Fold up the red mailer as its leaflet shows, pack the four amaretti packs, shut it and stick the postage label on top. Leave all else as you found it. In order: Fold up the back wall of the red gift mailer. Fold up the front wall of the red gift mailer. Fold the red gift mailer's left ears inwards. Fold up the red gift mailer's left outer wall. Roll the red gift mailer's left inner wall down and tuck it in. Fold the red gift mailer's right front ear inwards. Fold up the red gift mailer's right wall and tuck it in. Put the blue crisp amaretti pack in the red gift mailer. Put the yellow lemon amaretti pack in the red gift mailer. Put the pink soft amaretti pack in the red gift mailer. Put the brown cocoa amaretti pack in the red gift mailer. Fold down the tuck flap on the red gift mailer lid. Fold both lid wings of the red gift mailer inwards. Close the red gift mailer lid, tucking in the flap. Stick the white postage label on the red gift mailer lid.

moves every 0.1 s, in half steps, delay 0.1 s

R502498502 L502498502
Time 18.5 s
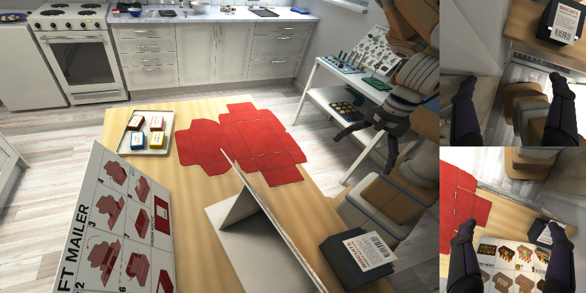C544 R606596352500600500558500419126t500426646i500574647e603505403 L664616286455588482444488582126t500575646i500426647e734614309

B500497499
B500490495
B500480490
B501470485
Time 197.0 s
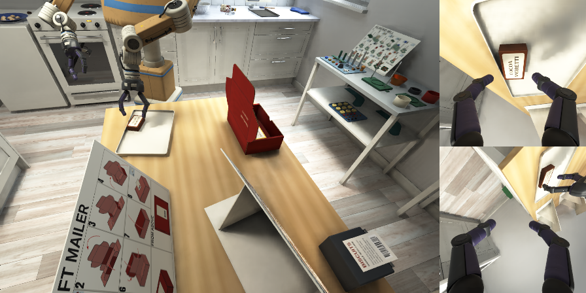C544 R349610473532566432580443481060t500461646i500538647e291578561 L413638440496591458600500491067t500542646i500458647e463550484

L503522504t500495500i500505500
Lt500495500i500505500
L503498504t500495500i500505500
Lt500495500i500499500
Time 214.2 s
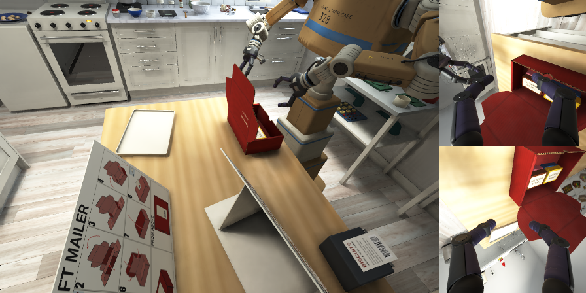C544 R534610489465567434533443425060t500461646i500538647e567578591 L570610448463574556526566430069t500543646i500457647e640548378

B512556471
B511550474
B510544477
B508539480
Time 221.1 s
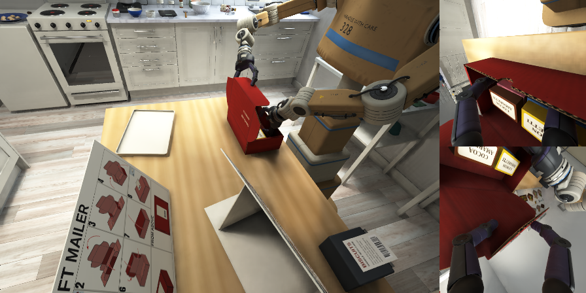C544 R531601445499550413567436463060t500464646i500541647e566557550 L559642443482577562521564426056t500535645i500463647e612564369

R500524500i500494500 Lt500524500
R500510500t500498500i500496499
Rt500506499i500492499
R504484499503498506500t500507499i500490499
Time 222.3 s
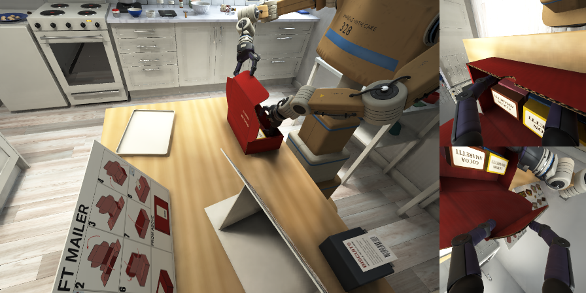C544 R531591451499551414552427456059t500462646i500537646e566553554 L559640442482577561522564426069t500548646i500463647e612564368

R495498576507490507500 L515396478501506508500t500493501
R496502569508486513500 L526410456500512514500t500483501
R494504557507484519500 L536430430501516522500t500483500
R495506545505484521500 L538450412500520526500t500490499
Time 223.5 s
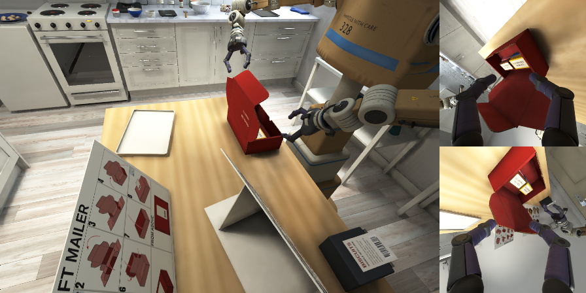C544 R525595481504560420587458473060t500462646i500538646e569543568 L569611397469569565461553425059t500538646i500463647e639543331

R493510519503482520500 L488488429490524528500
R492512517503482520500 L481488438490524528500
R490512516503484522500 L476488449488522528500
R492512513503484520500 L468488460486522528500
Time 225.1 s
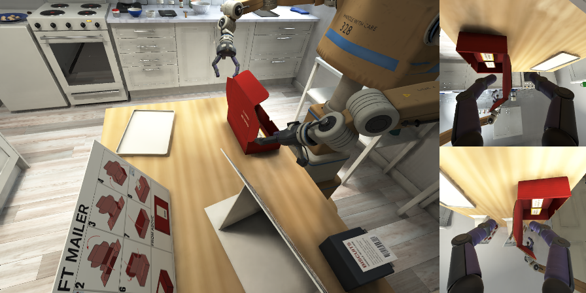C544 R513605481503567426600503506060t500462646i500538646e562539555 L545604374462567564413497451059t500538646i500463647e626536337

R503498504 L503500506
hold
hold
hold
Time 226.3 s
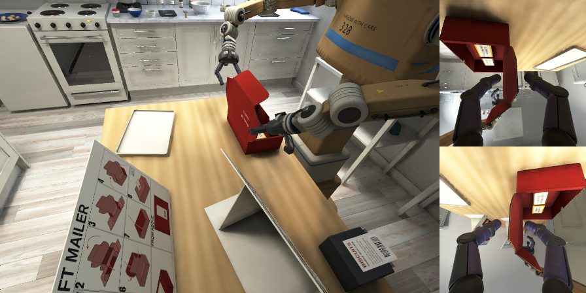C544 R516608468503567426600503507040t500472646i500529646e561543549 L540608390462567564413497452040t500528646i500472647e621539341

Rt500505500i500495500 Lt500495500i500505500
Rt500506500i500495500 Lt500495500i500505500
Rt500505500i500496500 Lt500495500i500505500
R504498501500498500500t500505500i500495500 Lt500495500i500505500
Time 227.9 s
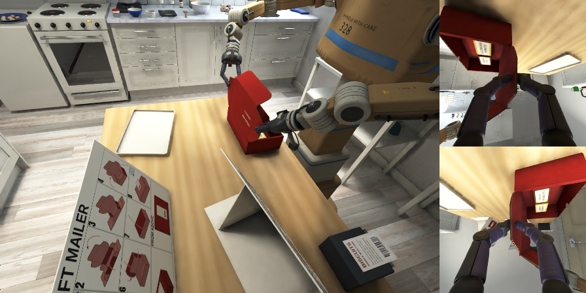C544 R518608467495568427600500493001t500494647i500511647e563545554 L542608391456568559421501439000t500509646i500493646e625541339

R522496499497534492500t500516491i500479489 L518496513505466495500
R522496497497534492500i500480490 L516496516506466497500i500520489
R523498493497534492500e512512514 L515498518506466497500
R525496490497536494500t500515492i500481491 L513498522507464495500
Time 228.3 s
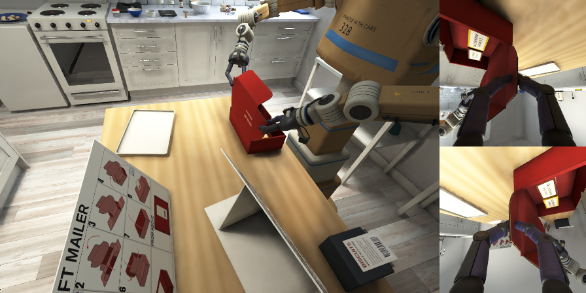C544 R522608468480568430594494467000t500495646i500509645e568550562 L545608393444568548439506421000t500508646i500493646e631543335

R524496486495534495500 L514498524508466497500
R524496484493534495500 L514498526508466499500
R522498483495536493500 L510498527508466497500
R521498481495534493500 L506498527508466497500
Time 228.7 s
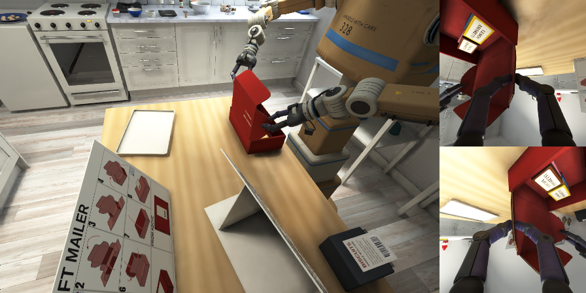C544 R526608466465567435582489444000t500495645i500509645e570553564 L548608396435567535462511408000t500507646i500493646e634546334

R521498479495534495500 L506500529508464497500
R521500479493534495500 L507500531508464499500
R523502476491534495500 L507504533510468501500
R528506474489532496500 L509508537512468502500
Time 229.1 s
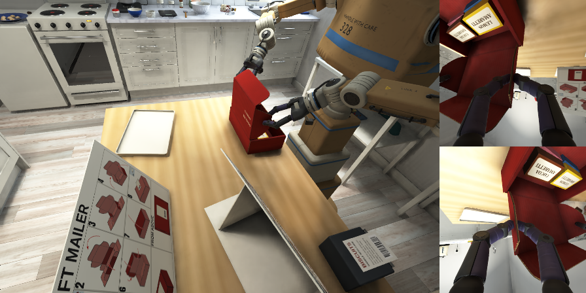C544 R530608463452567443564482425000t500496645i500510646e571557560 L549608401429567521488518402000t500507645i500493646e630550338

R533512477488526498500 L515514536513472506500e488534526
R536518483486520500500 L521520535511480508500e501536520
R539528492484512504500t500513494i500479489 L528528528510490511500
R541536502485504510500 L535536521506498515500
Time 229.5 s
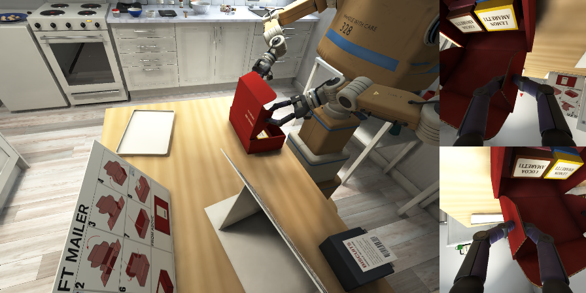C544 R536611459443562447549474417000t500497644i500511647e573565557 L552611408422562513505526404000t500505644i500491647e629557342

R536542511488498512500e535530517 L536542511505502518500t500488495i500523488
R528544512488494512500 L531544504505504518500
R522546513488496512500t500510495i500477488 L524548500505504518500
R518544515490498512500 L522546497502502516500
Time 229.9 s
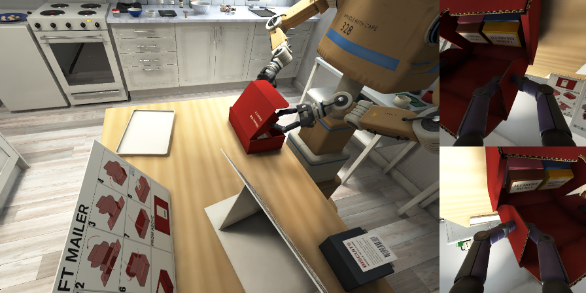C544 R543619461439553441551469420000t500498644i500512647e581572561 L559619410417553516501531405000t500504644i500491647e635566344

R512528510493498509500 L516528498500502512500
R507510503
Rt500510496i500476487 L502502502t500490495i500525486
hold
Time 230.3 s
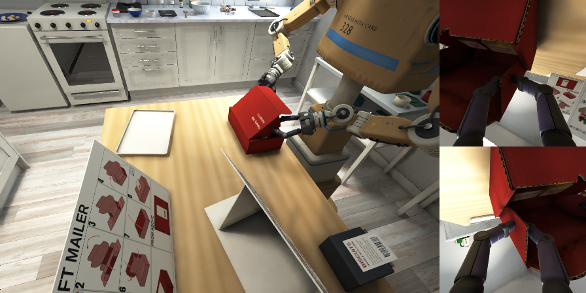C544 R545624463437547438553468422000t500498644i500512647e586576562 L561624409413547517498532405000t500504644i500491647e639572346

R502500500
Rt500507497i500482491
Rt500502499i500493498
Rt500499500i500501500
Rt500497500i500503500
Rt500495500i500505499
Rt500482500i500516499
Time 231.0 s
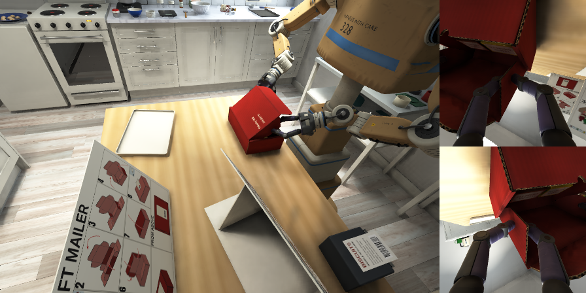C544 R545624463437547438554469422001t500496645i500514647e586576562 L562624409413547517498532405000t500504644i500491647e640572347

Rt500466500i500526499
Rt500456499i500533500 Lt500491496
Rt500463499i500528500
Rt500482500i500516499
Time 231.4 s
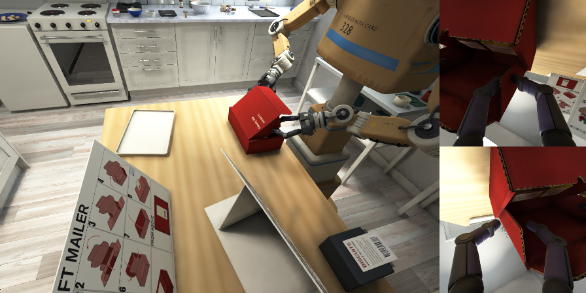C544 R545624463437547438554469422059t500462645i500538647e586576562 L561624409413547517498532405000t500504644i500491647e640572347

Rt500496501i500507499
hold
R502498502 Li500526485
hold
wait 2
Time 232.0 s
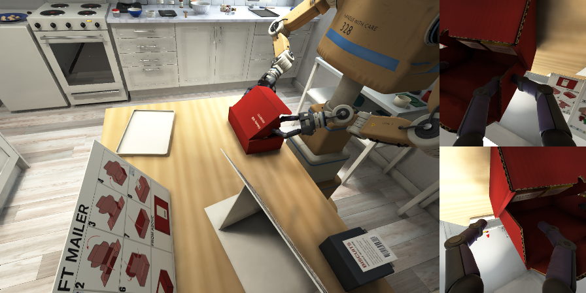C544 R545624463437547438554469422092t500445646i500554646e586576562 L561624409413547517498532405000t500504644i500491647e640572347

R504498501
R520498509
R537496517
R545496520
R543498520
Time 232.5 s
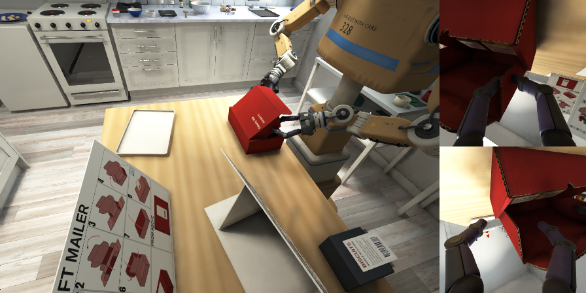C544 R550624465438548438554469422092t500445646i500554646e588577563 L561624409413547517498532405000t500504644i500491647e640572347

R532498528
R520498538 Lt500492497
R508498543e505482532
R503496546500498500500e497470537
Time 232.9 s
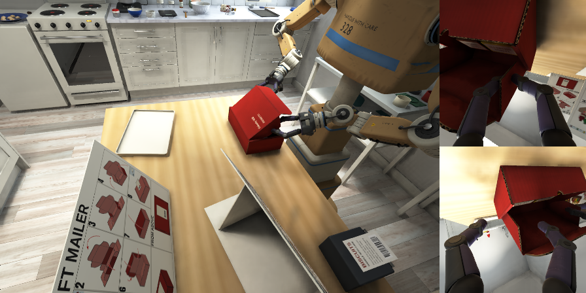C544 R556624472437548438554469422092t500445646i500554646e593577568 L562624409413547517498532405000t500505645i500491647e640572347

R483482539501488492500
R466470529504478485500
R458468530507472481500
R458468530507470479500
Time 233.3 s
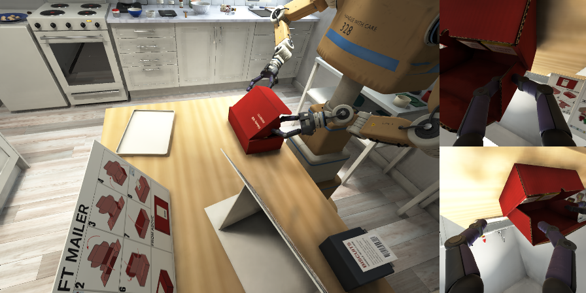C544 R551620479448552433560466427092t500445646i500554646e588564578 L561624409413547517498532405000t500505645i500491647e639572347

R454470529507470477500
R449474526507472477500
R442480519506474475500 Li500526484
R437488509508476473500
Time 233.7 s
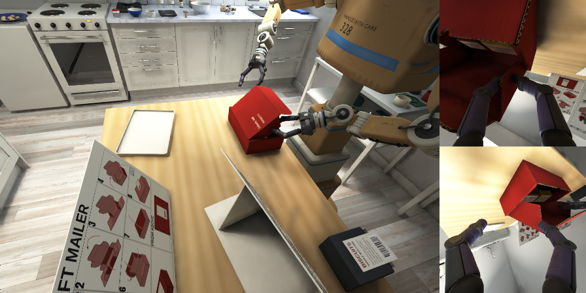C544 R541615485471562427568459439092t500445646i500554646e583547583 L561624409413547517498531405000t500505645i500491647e640572347

R431500498510480470500
R425508485513486468500
R427516468516490469500
R434522451518492471500
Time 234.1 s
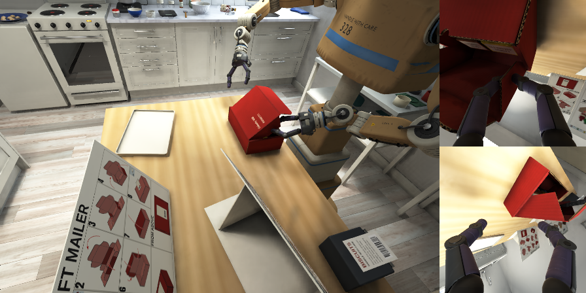C544 R526617484496570429564447445092t500445646i500554646e571544570 L561624409413547517498531405000t500505645i500491647e640572347

R455522428517496477500
R479518410512498484500
R504512402509498493500
R522510400506498499500
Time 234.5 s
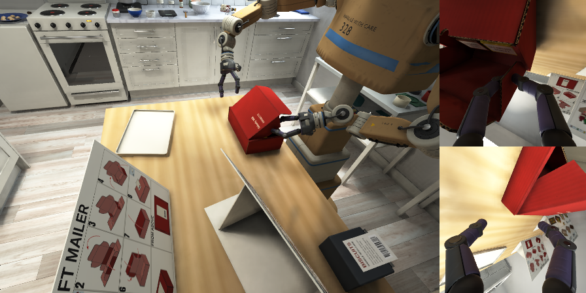C544 R518622468511576436557442442092t500445646i500554646e559544539 L561624409413547517498532405000t500505645i500491647e640572347

R532508404502498502500
R538508412501498504500
R539508423499492508500 Lt500492497i500527483
R538508444498486512500
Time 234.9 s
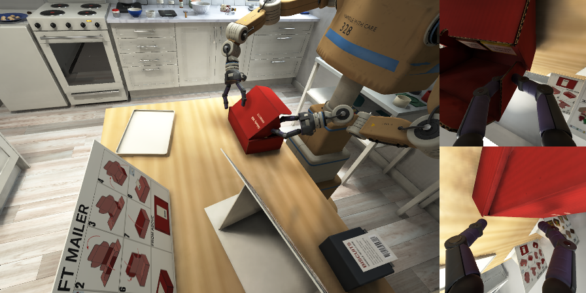C544 R525625447512577437560444443092t500445646i500554646e560546522 L561624409413547517498532405000t500505645i500491647e640572347

R524504472498490510500
R511500492
hold
hold
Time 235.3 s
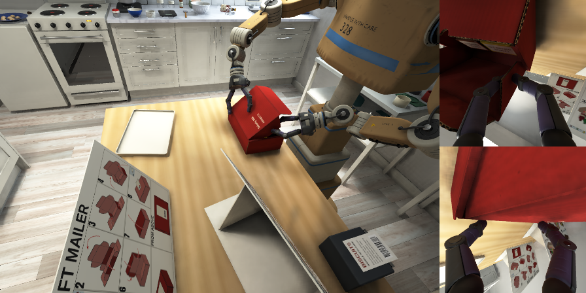C544 R529626441511577437566447447092t500445646i500554646e561547519 L561624409413547517498532405000t500505645i500491647e640572347

hold
hold
R503496504
R503496506
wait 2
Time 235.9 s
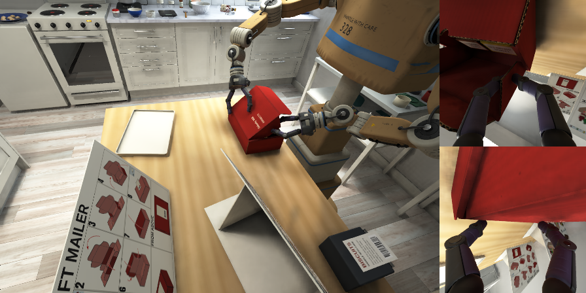C544 R529626442511577437566447447092t500445646i500554646e560547520 L561624409413547517498532405000t500505645i500491647e640572347

hold
Lt500496499i500515493
Lt500501500i500501500
Lt500502500i500498500
Lt500504500i500496499
Lt500511500i500490499
Lt500516500i500488499
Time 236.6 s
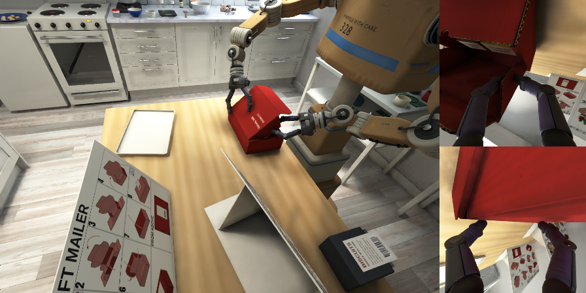C544 R528626442511577437566447447093t500445646i500554646e560547520 L561624409413547517498532405005t500509645i500488647e640572347

Lt500516500i500492500
Lt500506500
Lt500499500
Lt500497501
